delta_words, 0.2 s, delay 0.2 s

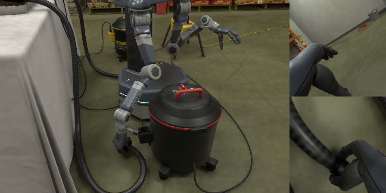R -109 960 1003, 34 82 45, -58 56 -59, 28, tips 14 22 124, 23 63 125, 7 67 125, -10 42 58, -21 40 53. L 530 516 1450, 33 83 -45, -54 56 63, 96, tips 15 12 123, 21 -106 124, 4 -106 125, -13 -107 122, -28 -104 102. Camera 1015, -1 52 85, 100 1 0

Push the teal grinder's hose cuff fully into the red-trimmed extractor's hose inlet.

R left 6 up 62 near 32 tipaway 1 cw 5 tipleft 2 close 14t504536487i498480493m498481491r500501497l500501498
